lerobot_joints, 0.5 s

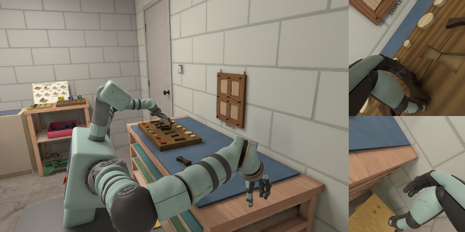R joints 114 116 -88 104 127 -71 17, 496 -457 150, 0 -4 -100, 97 26 -1, 50, tips 13 8 104, 17 70 106, 4 71 105. L joints 101 99 -95 73 138 -56 -9, 587 535 67, 1 0 -100, -98 20 -1, 54, tips 13 -6 105, 18 -72 105, 3 -73 105. Torso joints 138. Base. Camera 58 -887 568, 37 89 -27, 92 -40 -3
{"right_j1.pos": 114.0, "right_j2.pos": 116.0, "right_j3.pos": -88.4, "right_j4.pos": 104.3, "right_j5.pos": 127.0, "right_j6.pos": -71.4, "right_j7.pos": 16.9, "right_grip.pos": 63, "right_thumb_x.pos": 12.7, "right_thumb_y.pos": 7.8, "right_thumb_z.pos": 104.3, "right_index_x.pos": 17.3, "right_index_y.pos": 70.5, "right_index_z.pos": 105.7, "right_middle_x.pos": 3.5, "right_middle_y.pos": 71.2, "right_middle_z.pos": 105.2, "left_j1.pos": 101.0, "left_j2.pos": 98.8, "left_j3.pos": -94.8, "left_j4.pos": 73.4, "left_j5.pos": 138.0, "left_j6.pos": -55.5, "left_j7.pos": -9.4, "left_grip.pos": 67, "left_thumb_x.pos": 13.4, "left_thumb_y.pos": -5.7, "left_thumb_z.pos": 104.7, "left_index_x.pos": 17.8, "left_index_y.pos": -72.0, "left_index_z.pos": 105.4, "left_middle_x.pos": 3.4, "left_middle_y.pos": -72.6, "left_middle_z.pos": 105.3, "t1.pos": 138.3, "forward.pos": 0.0, "left.pos": 0.0, "turn_left.pos": 0.0}

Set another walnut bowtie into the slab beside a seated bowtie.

{"right_j1.pos": 114.0, "right_j2.pos": 115.7, "right_j3.pos": -88.4, "right_j4.pos": 104.1, "right_j5.pos": 127.0, "right_j6.pos": -71.5, "right_j7.pos": 17.0, "right_grip.pos": 62, "right_thumb_x.pos": 12.8, "right_thumb_y.pos": 7.8, "right_thumb_z.pos": 104.4, "right_index_x.pos": 17.6, "right_index_y.pos": 70.9, "right_index_z.pos": 105.7, "right_middle_x.pos": 3.5, "right_middle_y.pos": 71.2, "right_middle_z.pos": 105.2, "left_j1.pos": 99.8, "left_j2.pos": 98.3, "left_j3.pos": -94.9, "left_j4.pos": 73.0, "left_j5.pos": 138.4, "left_j6.pos": -54.4, "left_j7.pos": -10.4, "left_grip.pos": 49, "left_thumb_x.pos": 14.6, "left_thumb_y.pos": -28.0, "left_thumb_z.pos": 102.6, "left_index_x.pos": 17.8, "left_index_y.pos": -56.9, "left_index_z.pos": 104.1, "left_middle_x.pos": 3.5, "left_middle_y.pos": -65.7, "left_middle_z.pos": 104.9, "t1.pos": 138.0, "forward.pos": 0.0, "left.pos": 0.1, "turn_left.pos": 0.0}
